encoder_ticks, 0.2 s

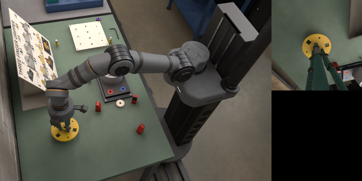R joints -33 33 60 62 -18 67 -46, 679 84 63, 1 0 -100, 47 -88 1, 25. Torso joints 804. Base. Camera 679 626 1138, -28 -49 -82, -93 33 12
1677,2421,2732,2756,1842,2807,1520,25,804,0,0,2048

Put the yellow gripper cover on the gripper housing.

1634,2527,2627,2907,1856,2762,1523,17,804,0,0,2048
